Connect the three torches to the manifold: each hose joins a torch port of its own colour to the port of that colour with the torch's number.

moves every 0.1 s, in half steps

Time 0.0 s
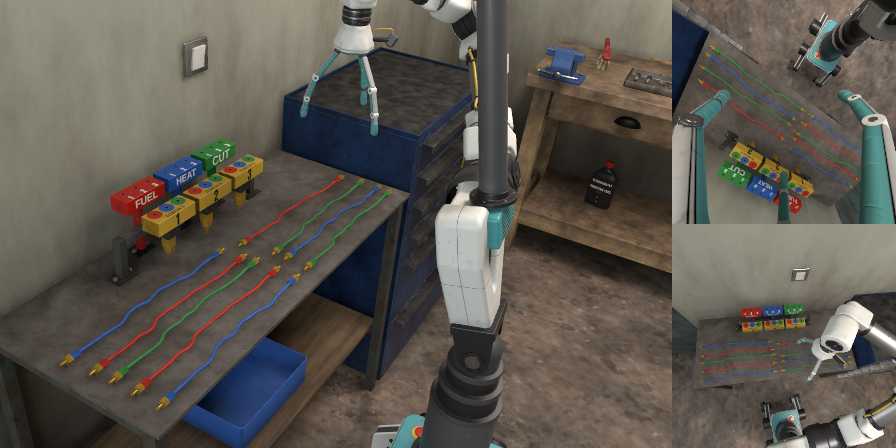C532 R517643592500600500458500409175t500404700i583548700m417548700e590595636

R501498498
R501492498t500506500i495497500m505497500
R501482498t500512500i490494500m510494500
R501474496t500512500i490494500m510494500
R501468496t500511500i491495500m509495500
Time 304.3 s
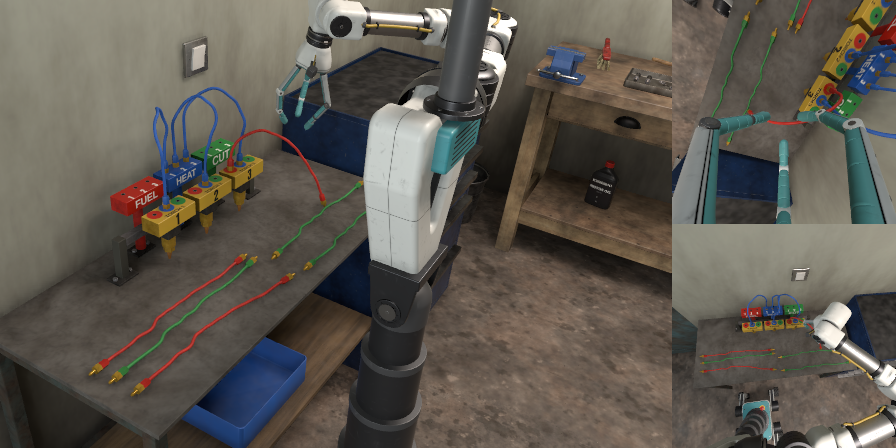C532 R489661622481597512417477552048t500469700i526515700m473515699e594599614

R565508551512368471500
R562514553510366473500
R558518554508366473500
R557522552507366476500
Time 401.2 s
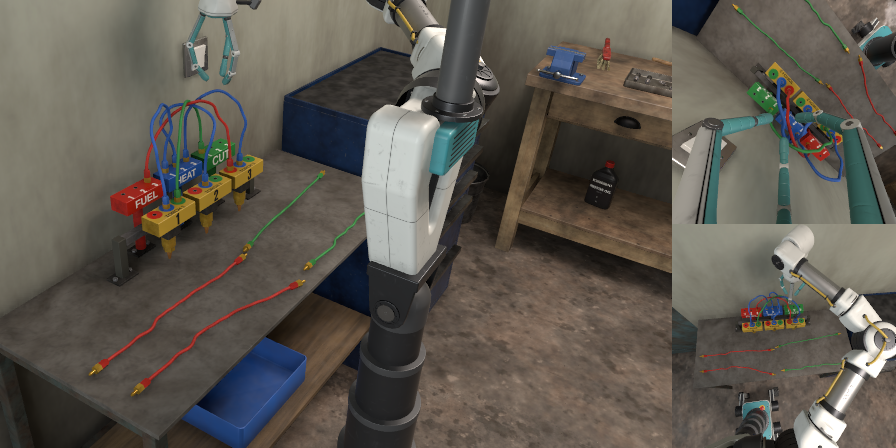C532 R444636615498600503472503404039t500474699i523513699m477513699e535576612

R580520360501526496500e559500515
R581540364501526496500e552502512
R581564372501526496500
R579580381501526496500
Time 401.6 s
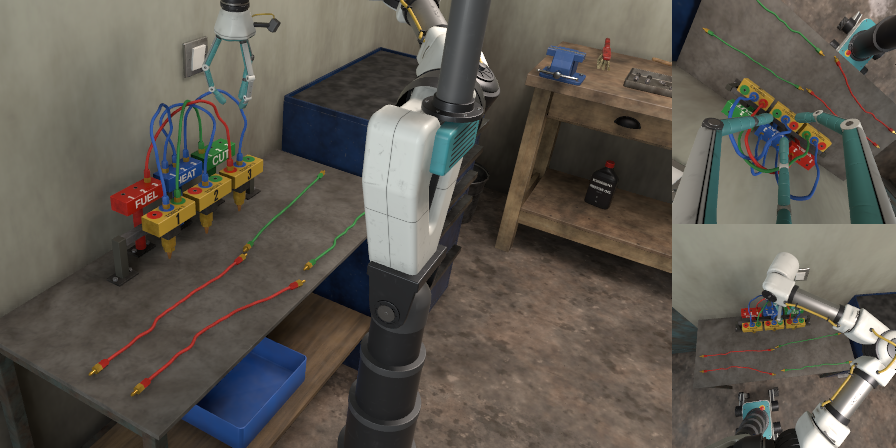C532 R456643595500600505459505409039t500474699i523513699m477513699e544576614

R577592392501526496500
R574602396501526496500
R574610405501526496500e517534510
R571616407501526496500
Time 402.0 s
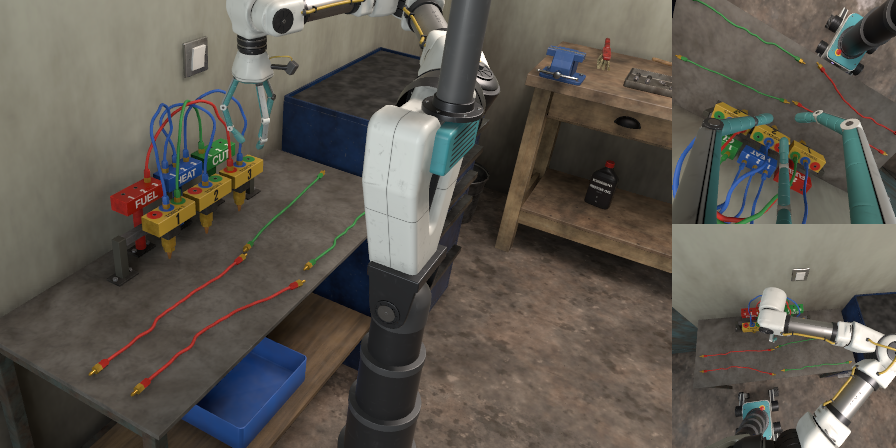C532 R468659579503600507447507416039t500474699i523513699m477513699e547580616

R570618412501526496500
R569622416501524498500
R559622420501524498500
R550624425501524498500e472558502
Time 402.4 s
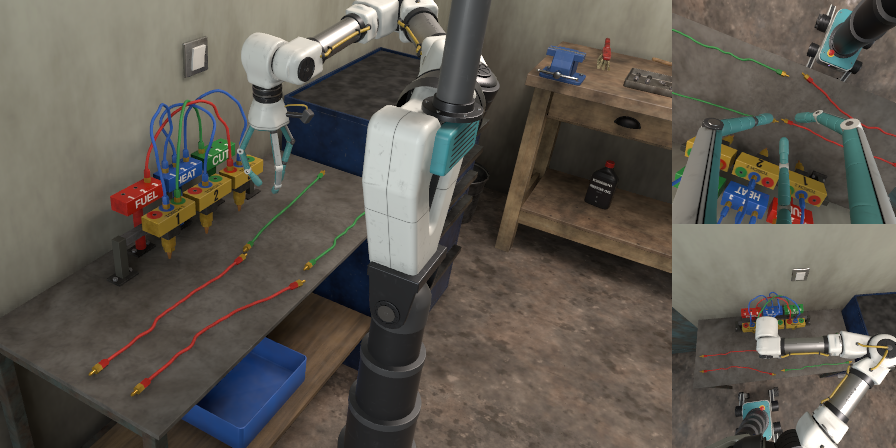C532 R479679567506600507436509424039t500474699i523513699m477513699e545587617

R537626430501524498500e461560501
R528628434501522498500e450568495
R526632436502520500500e453578492
R531636441502518500500e456588488
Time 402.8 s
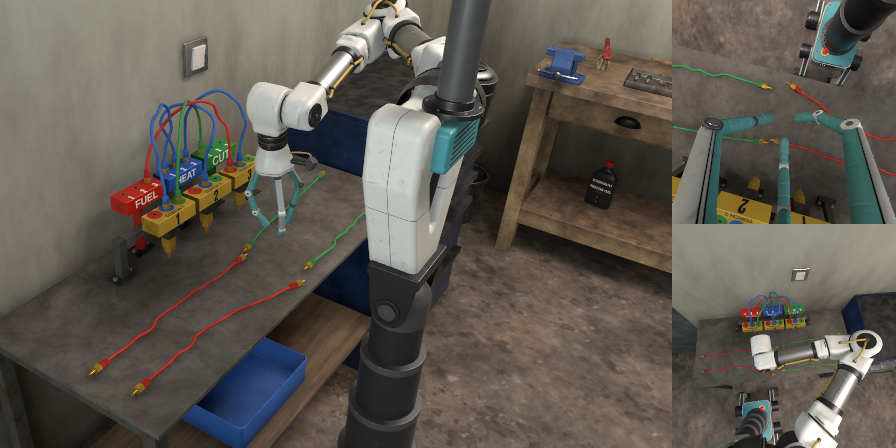C532 R483699557508599508427511432039t500474699i523513699m477513699e536597616

R540632452502514500500e475588491
R547624462e492584494
R547604473
R543582480
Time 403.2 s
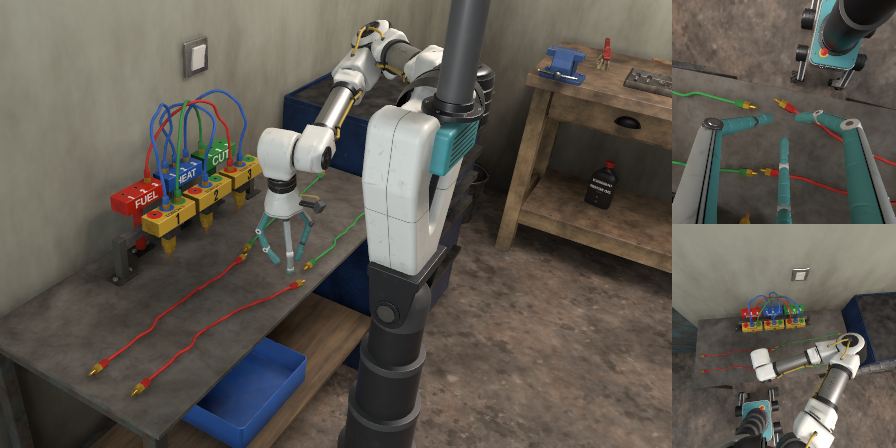C532 R490719551509599508424512436039t500474699i523513699m477513699e532611614

R530550487
R517526492
hold
hold
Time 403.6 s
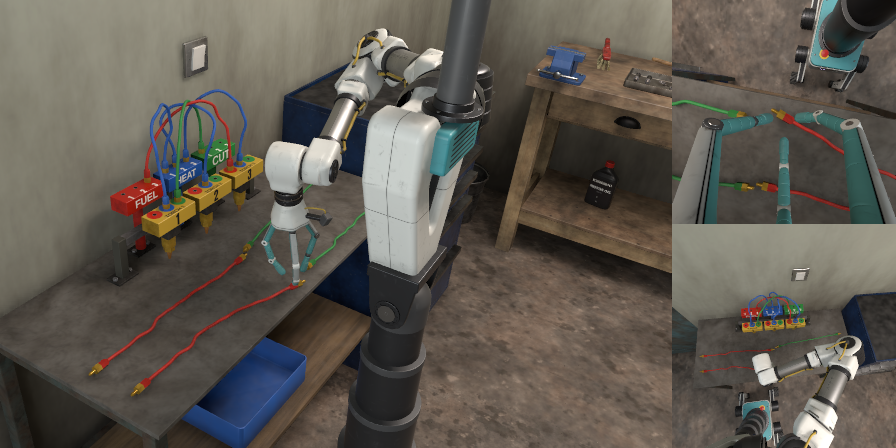C532 R493723550509599508424512436039t500474699i523513699m477513699e533616614

hold
hold
R505510497
R507522494
R507530494500498500500
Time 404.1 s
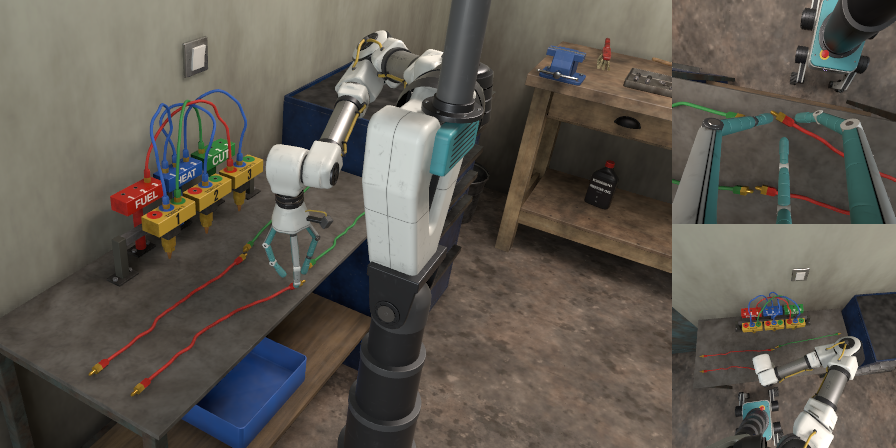C532 R494726550509599508424512436039t500474699i523513699m477513699e533617614

R503528495
R501522496
R501516496
R500512498
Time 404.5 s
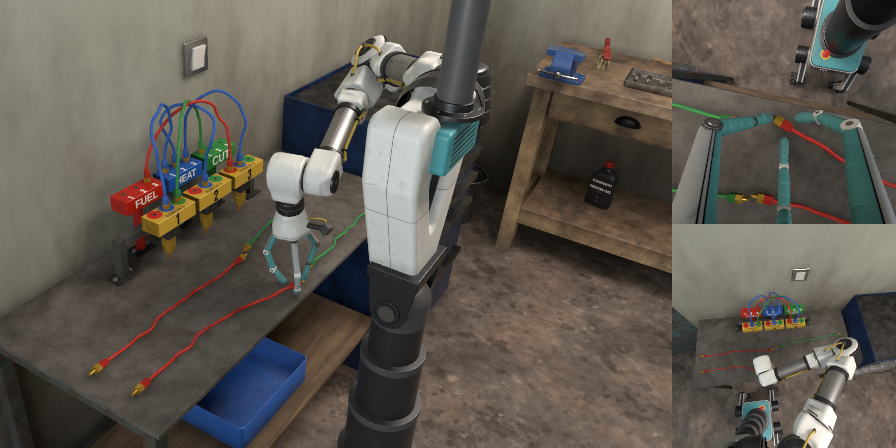C532 R494729550509599508425512435039t500473699i523513699m477513699e533619613

R500510498
hold
hold
Rt500500501
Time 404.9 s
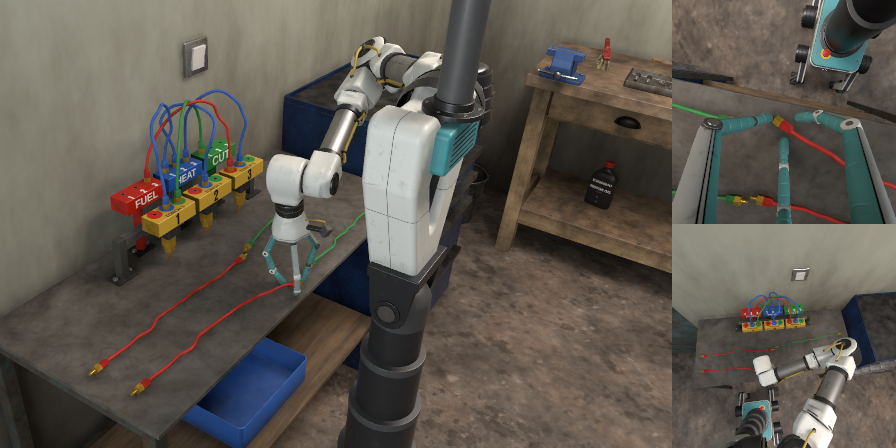C532 R494730550509599508425512435039t500473699i523512699m478513699e533620613

Ri500501501
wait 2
Ri489494500m511494500
Ri487494500
Ri491496501
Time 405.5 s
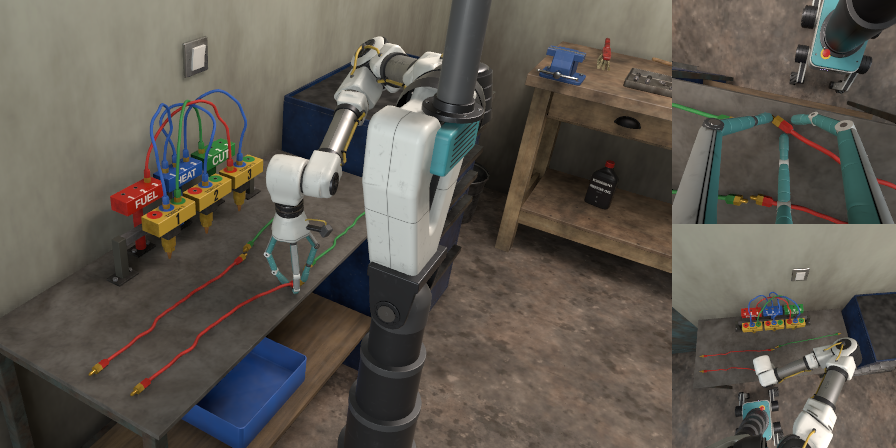C532 R494730550509599508425512435027t500473700i514508700m486508699e533620613

Ri495498500
Ri496498500
hold
hold
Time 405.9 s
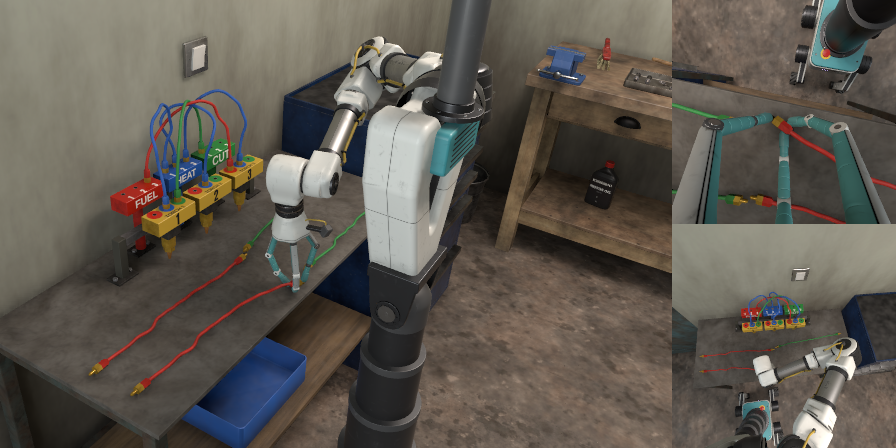C532 R494730550509599508425512435023t500473700i511507700m488507699e533620613

Ri498499500
hold
Ri499500500
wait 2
R499502496510502489500
R496502493520502479500i500500501
R492502492528500469500e383500449
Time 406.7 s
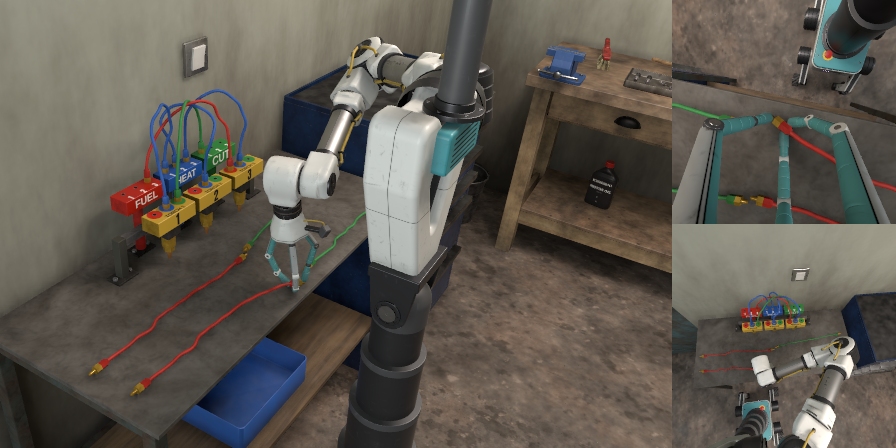C532 R494730550513599511425517436022t500473700i510507700m488507699e528620611

R489502490531500464500t500499500i501499501
R492502492532500462500i502501501
R492502492532500462500t500501500i497499500m502500501
R494502491534500461500
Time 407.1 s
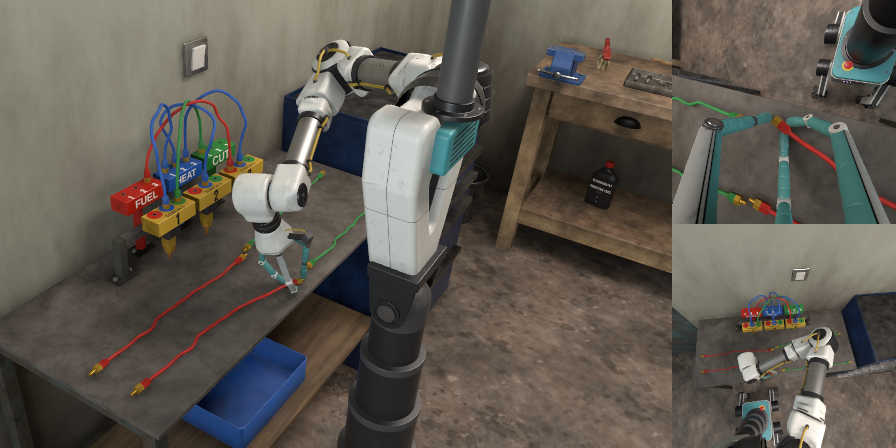C532 R493730549531591527431541441022t500472700i510505700m488507699e509621601

R493502489533500464500m502500501
R493502489533500464500
R493504489533500464500m500501500
R493504489532500462500
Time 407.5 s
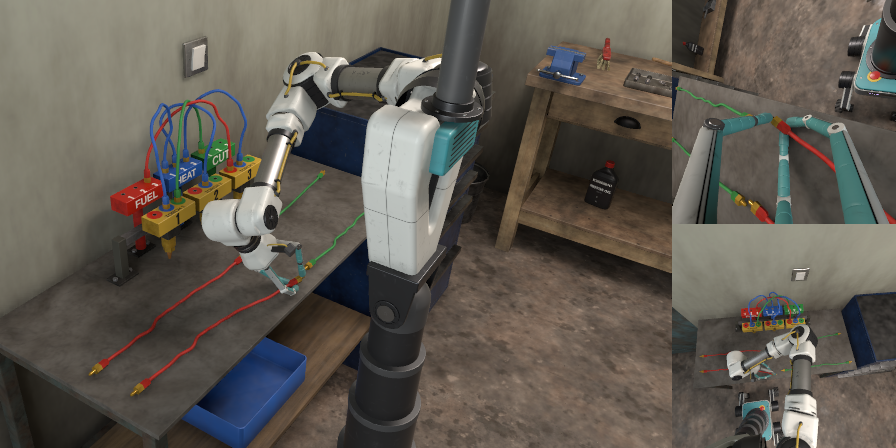C532 R493730549548577542441564450020t500473700i509505700m489506700e495625588

R491504490532500462500m500502499
R493504489533500464500m500500499e440540403
R493504489531500466500m500500499e444532402
R496500491523500476500m501499499e460520427
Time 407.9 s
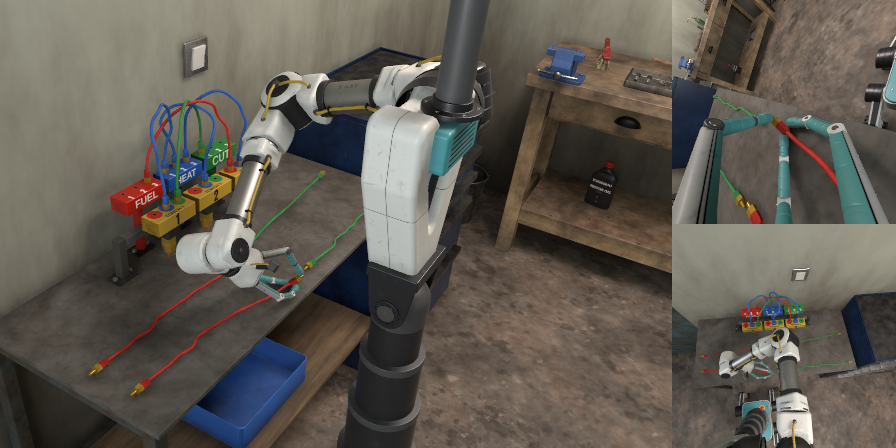C532 R493730549562557553456582463020t500474700i508505700m488507699e485631573

Re478510458
R499498496505500495500m502499500
hold
Rm502499501
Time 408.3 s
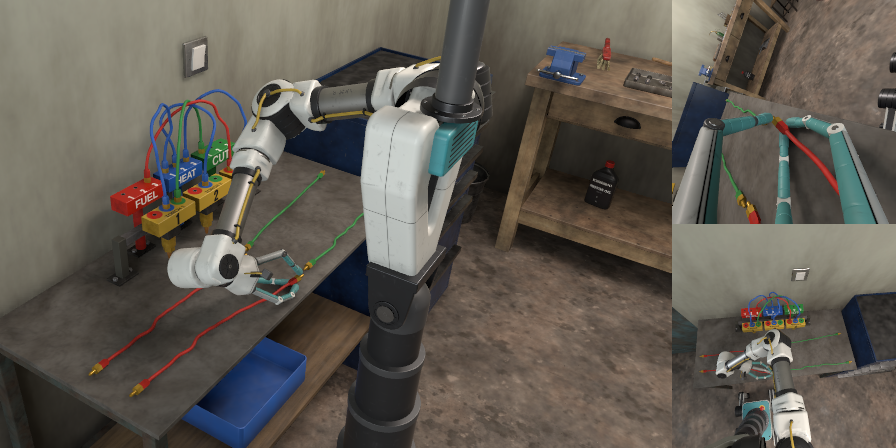C532 R493729549566550556462587468020t500474700i508505700m489507699e482633567

Rm502499501
Rt500504499i498499499m500500499
R500496498t500510499m500500499
Rt500513499
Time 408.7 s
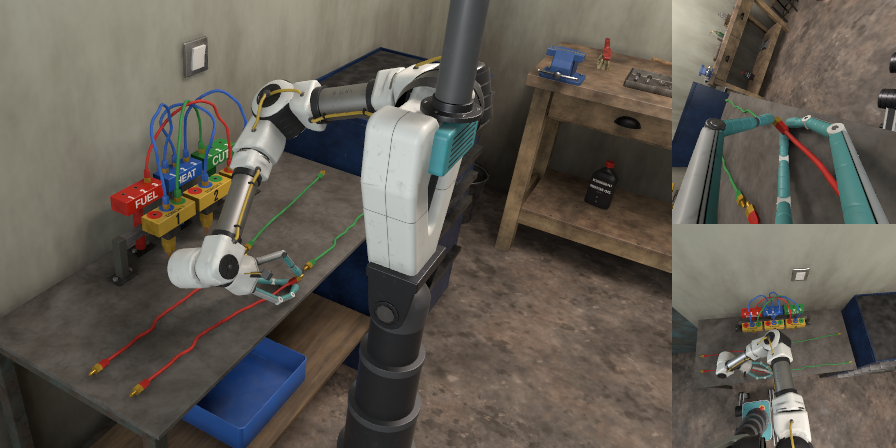C532 R493729549566550556462587468017t500479699i508505700m488507700e482633567

Rt500500499i497498499m503499499
R501498498t500501498i489493495m512493496
Rt500507496i481489491m519489492
R501496498t500514496i479489490m521489491
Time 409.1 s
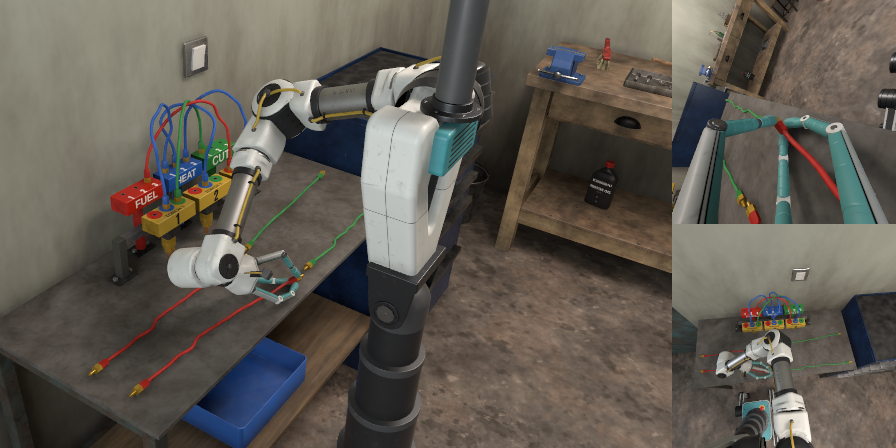C532 R493729549566550556462587468011t500481698i506502699m490505699e482633567

Rt500513496
hold
R500496498
hold
hold
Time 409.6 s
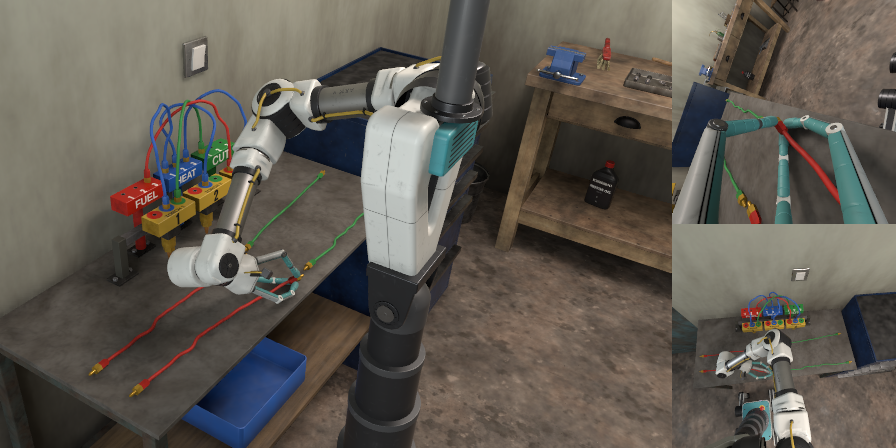C532 R493729549566550556462587468010t500483698i506502699m490505699e482632567

R501480498489496498500t500519493i471486485m528485486
R502460500475492500500t500520492i469485483m530484484
R502432501456486498500t500520493i469484483m531483484
R499408506440478498500
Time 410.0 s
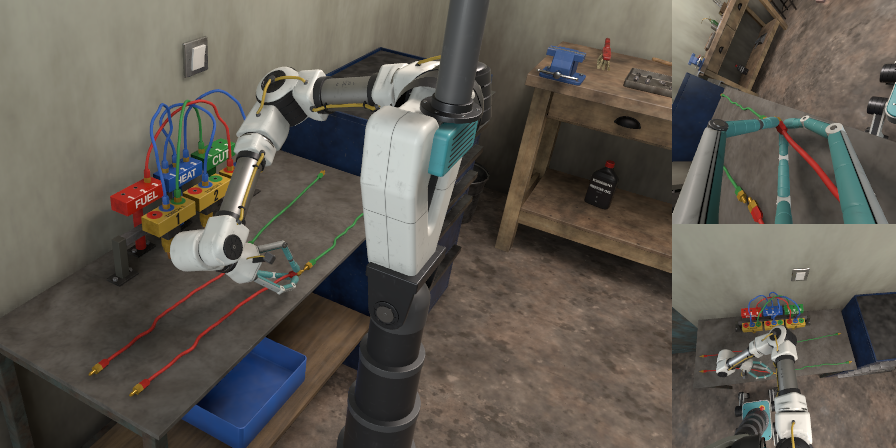C532 R493723549563558552464581454008t500485696i505502699m491505699e484628573

R485388516419466498500t500518494i468484483
R466374531404456502500m532483483e597386635
R440376549395446506500
R418384564394438510500
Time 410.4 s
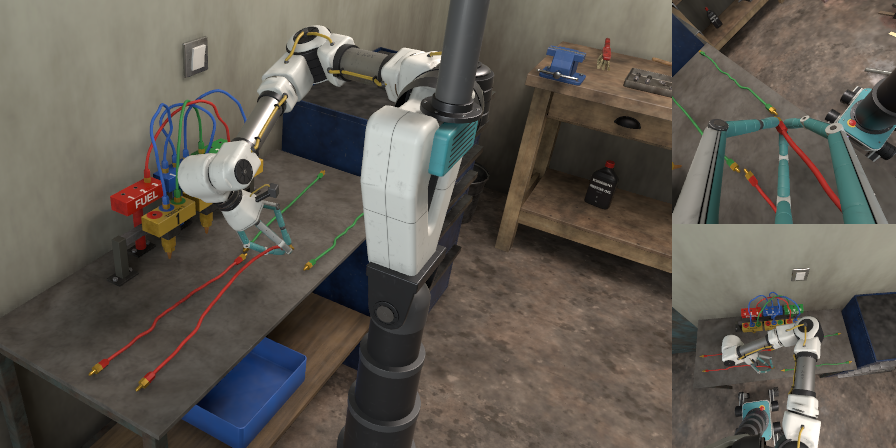C532 R486706553553580530480546413008t500485696i505502699m490505699e497611593

R402394572399434517500
R394402574407434522500
R388406573420440525500
R385410572428444527500e561476533
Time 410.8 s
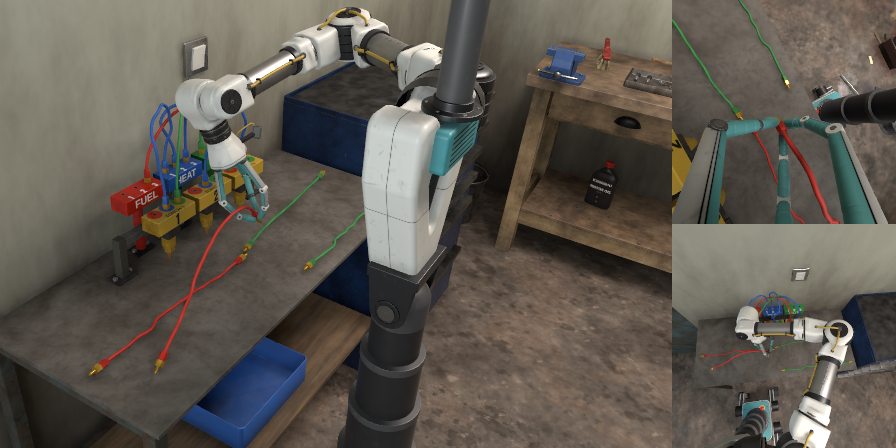C532 R468692563538593501510496401008t500485696i505502699m490505699e516603607

R383414570439448529500i468485483m533484483e533482517
R381422573446452531500e512490506
R383438579453458529500e491502496
R385456588461464528500e479508489
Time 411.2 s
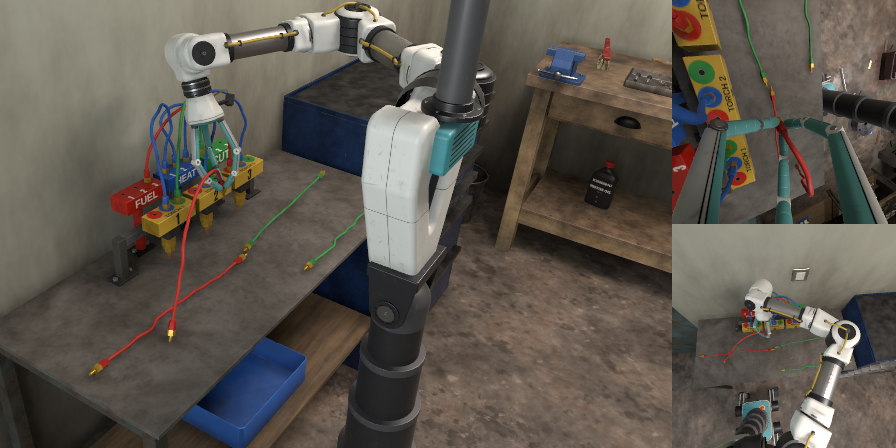C532 R449680573526595480537471412008t500485696i505502699m490505699e519600609

R396482590471472523500e458516479
R411498584477478518500
R435518564487486513500t500517494m534485482
R460530540492490508500t500519494i469483483m532483484
